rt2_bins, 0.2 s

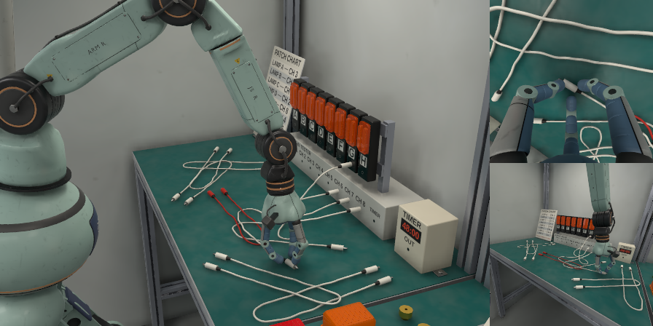R 454 -229 25, 6 -17 -98, -28 94 -18, 24, tips 0 -20 147, 17 10 147, -17 10 147. Base. Camera 23 -1136 681, 32 86 -40, 94 -35 -2

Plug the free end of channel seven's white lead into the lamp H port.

0 128 128 124 130 129 130 212 128 128 128 128 128 128 128 128 128 128 128 128
